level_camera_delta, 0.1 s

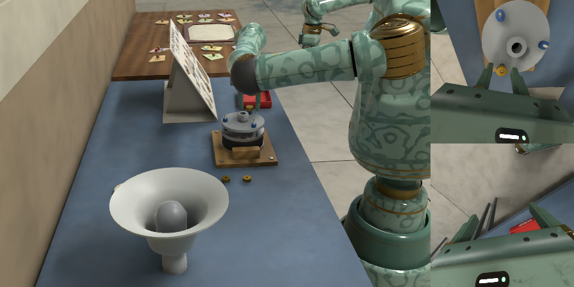R 344 552 1635, 0 100 0, -36 0 -93, 110. L 96 563 1282, 1 100 0, -98 1 18, 38. Base. Camera 688, -1 47 88, 100 1 0

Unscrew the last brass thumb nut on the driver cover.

R500500500 L500501500501562500500 B500500500
